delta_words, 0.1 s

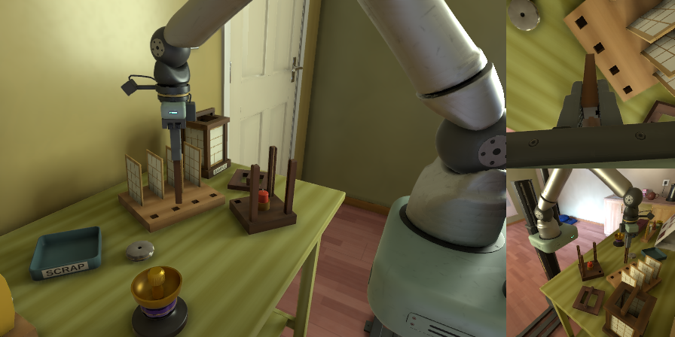R -162 261 671, -1 100 0, -20 -1 98, 15. Base. Camera 442, 2 40 92, 100 -4 0

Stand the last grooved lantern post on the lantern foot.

R right 38 away 16 cw 21 close 15 B500500500
